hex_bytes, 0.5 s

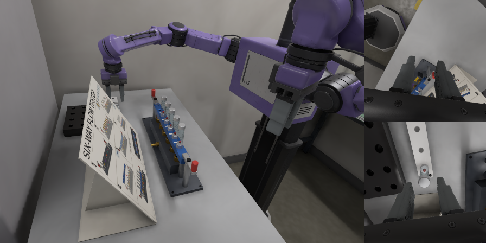R -243 404 793, 0 100 0, 94 -1 35, 41. L 222 207 357, 0 100 0, -73 0 -68, 36. Base. Camera 534, 5 53 85, 100 -10 0

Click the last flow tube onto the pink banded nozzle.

80A7F09138197FF81D91A8008008008008008009EE800800800
